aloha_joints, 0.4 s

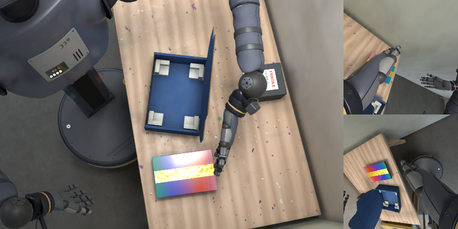R joints -8 26 5 131 64 -98 113, 362 -151 256, 6 96 -28, 17 -29 -94, 29, tips 56 104 74, 26 141 100, 5 154 102, -18 145 97, -40 123 85. L joints 34 61 -49 105 115 -45 44, 463 139 305, -35 -91 -23, -84 19 51, 29, tips 55 -104 74, 27 -144 97, 4 -153 102, -17 -145 97, -40 -123 85. Torso joints 859. Base. Camera 509 1 1266, -16 14 -98, 63 77 1
[0.585, 1.070, -0.856, 1.841, 2.015, -0.777, 0.776, 0.31, 0.055, -0.104, 0.074, 0.027, -0.144, 0.097, 0.004, -0.153, 0.102, -0.017, -0.145, 0.097, -0.040, -0.123, 0.085, -0.136, 0.452, 0.087, 2.283, 1.109, -1.716, 1.980, 0.30, 0.056, 0.104, 0.074, 0.026, 0.141, 0.100, 0.005, 0.154, 0.102, -0.018, 0.145, 0.097, -0.040, 0.123, 0.085, 0.859, 0.000, 0.000, 0.000]

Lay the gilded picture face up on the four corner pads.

[0.774, 0.964, -1.042, 1.733, 1.730, -0.911, 1.172, 0.31, 0.055, -0.104, 0.074, 0.027, -0.143, 0.097, 0.004, -0.153, 0.102, -0.017, -0.145, 0.097, -0.040, -0.123, 0.085, 0.201, 0.418, -0.273, 2.128, 0.972, -1.735, 2.414, 0.30, 0.056, 0.104, 0.074, 0.027, 0.144, 0.096, 0.005, 0.153, 0.102, -0.018, 0.145, 0.097, -0.040, 0.122, 0.086, 0.859, 0.000, 0.000, 0.000]
